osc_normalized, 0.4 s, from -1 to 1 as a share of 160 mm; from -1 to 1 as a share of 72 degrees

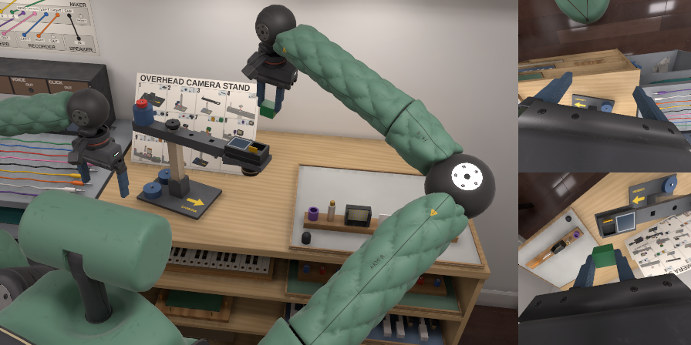R 685 5 396, 12 10 -99, -3 100 10, 35. L 393 301 237, 0 0 -100, 0 100 0, 110. Base. Camera -276 -446 966, 72 36 -59, 45 -89 2

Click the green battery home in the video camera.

[-0.015, 0.136, -0.419, 0.009, -0.010, 0.006, 0.54, 0.004, -0.008, 0.001, 0.000, 0.000, 0.000, -1.00, 0.000, 0.000, 0.000]
